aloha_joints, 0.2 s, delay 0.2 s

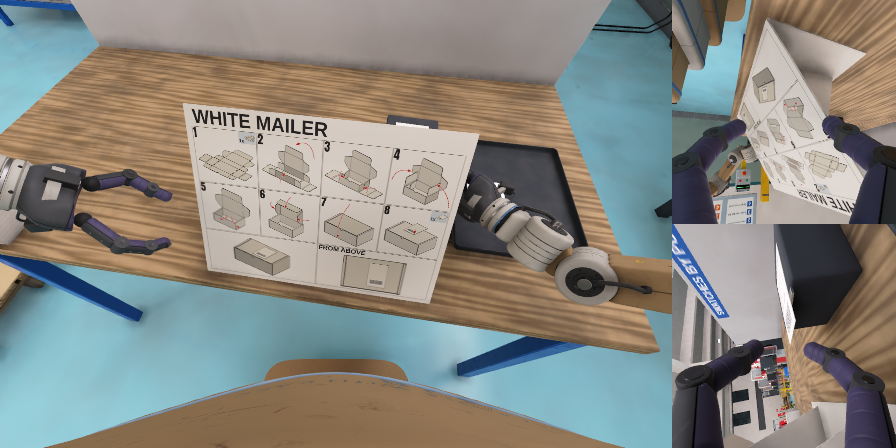R joints 48 52 -98 101 36 -9 -113, 509 -188 92, 82 55 -15, -20 4 -98, 36, tips 0 -27 146, 0 26 147. L joints 86 82 -87 124 -50 22 -26, 339 263 164, 18 -68 -71, 97 26 0, 70, tips 0 43 145, 0 -43 145. Torso joints 481. Base. Head 0 57. Camera 91 1 537, 54 0 -84, 0 -100 0
[1.509, 1.432, -1.511, 2.160, -0.866, 0.376, -0.456, 0.55, 0.000, 0.043, 0.145, 0.000, -0.043, 0.145, 0.845, 0.911, -1.707, 1.769, 0.620, -0.162, -1.974, 0.29, 0.000, -0.027, 0.146, 0.000, 0.026, 0.147, 0.481, 0.000, 0.000, 0.000, 0.001, 1.002]

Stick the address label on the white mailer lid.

[1.509, 1.432, -1.511, 2.160, -0.866, 0.376, -0.456, 0.55, 0.000, 0.044, 0.145, 0.000, -0.042, 0.145, 0.865, 0.821, -1.684, 1.661, 0.579, -0.162, -1.938, 0.28, 0.000, -0.026, 0.146, 0.000, 0.026, 0.146, 0.481, 0.000, 0.000, 0.000, 0.002, 1.001]
